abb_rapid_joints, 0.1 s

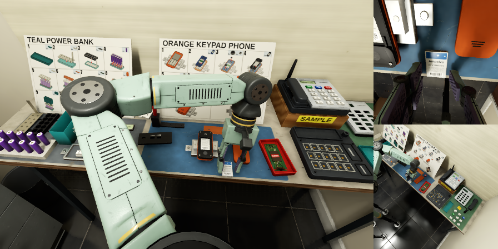R joints -42 102 88 119 62 96 103, 551 -106 832, -31 11 -95, -2 -99 -11, 42. Torso joints 588. Base. Head 4 45. Camera 237 5 1320, 70 5 -71, 6 -100 0
MoveAbsJ [-42.2,101.9,87.8,119.1,62.5,96.3,103.0], vmax, fine, tool0;
g_MoveTo 42.3;
Set_torso [588.3];
Set_base [0.0,0.0,0.0];
Set_head [3.7,45.2];

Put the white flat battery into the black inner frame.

MoveAbsJ [-42.2,101.4,88.5,119.4,63.3,95.9,103.0], vmax, fine, tool0;
Set_base [0.1,-0.2,0.0];
